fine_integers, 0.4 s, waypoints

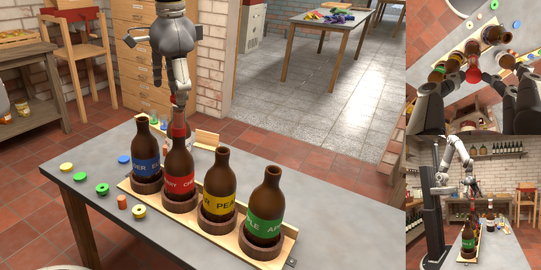R 447 -261 346, 8 -1 -100, 55 83 3, 32, tips 0 -28 175, 30 98 175, 0 27 177, -30 98 176. Camera -15 -685 612, 68 51 -52, 61 -79 3
44657,-26134,34578,8901,29309,174,3187,0,-2825,17466,3034,9795,17548,0,2692,17694,-3034,9806,17552

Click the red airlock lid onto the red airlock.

44663,-26129,33324,8899,29305,171,1696,0,341,16077,3034,9785,17555,0,-2000,15298,-3034,9796,17559
